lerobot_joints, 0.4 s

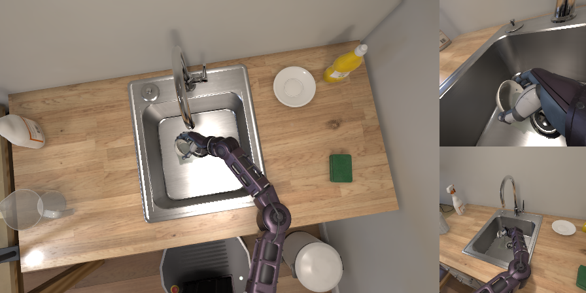R joints 70 31 -78 61 116 -46 24, 613 -37 864, -31 77 -56, 94 19 -27, 58, tips 12 4 105, 18 76 105, 3 74 105, -10 71 102, -23 71 91. Torso joints 600. Camera 477 -157 1890, 12 -2 -99, -16 -99 0
{"j1.pos": 69.9, "j2.pos": 30.9, "j3.pos": -77.6, "j4.pos": 60.7, "j5.pos": 116.1, "j6.pos": -45.9, "j7.pos": 24.0, "grip.pos": 72, "thumb_x.pos": 12.0, "thumb_y.pos": 4.2, "thumb_z.pos": 104.6, "index_x.pos": 18.1, "index_y.pos": 76.4, "index_z.pos": 105.1, "middle_x.pos": 3.3, "middle_y.pos": 74.0, "middle_z.pos": 105.5, "ring_x.pos": -10.5, "ring_y.pos": 70.6, "ring_z.pos": 102.1, "little_x.pos": -23.3, "little_y.pos": 70.9, "little_z.pos": 91.3, "t1.pos": 600.2}

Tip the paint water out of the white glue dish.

{"j1.pos": 67.6, "j2.pos": 26.6, "j3.pos": -65.8, "j4.pos": 49.2, "j5.pos": 129.8, "j6.pos": -56.1, "j7.pos": 18.4, "grip.pos": 54, "thumb_x.pos": 12.6, "thumb_y.pos": 15.4, "thumb_z.pos": 104.6, "index_x.pos": 17.9, "index_y.pos": 70.9, "index_z.pos": 105.6, "middle_x.pos": 3.5, "middle_y.pos": 69.7, "middle_z.pos": 105.1, "ring_x.pos": -10.4, "ring_y.pos": 70.3, "ring_z.pos": 102.1, "little_x.pos": -22.9, "little_y.pos": 71.7, "little_z.pos": 91.9, "t1.pos": 600.2}
